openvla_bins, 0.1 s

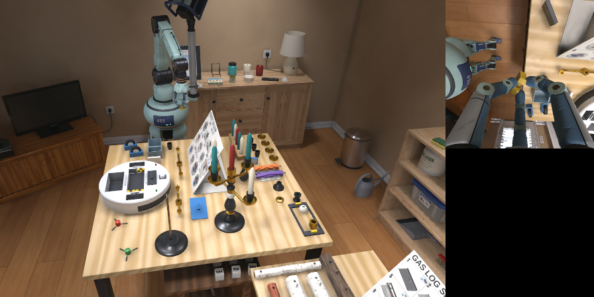R -248 -268 2003, -2 84 55, -28 52 -81, 17, tips 0 -13 147, 16 10 147, -15 9 147. Base. Camera 1080, 2 -85 -53

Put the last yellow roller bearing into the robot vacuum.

128 128 128 128 128 128 4 128 128 128 128 128 128 128 128 128 131 119 130
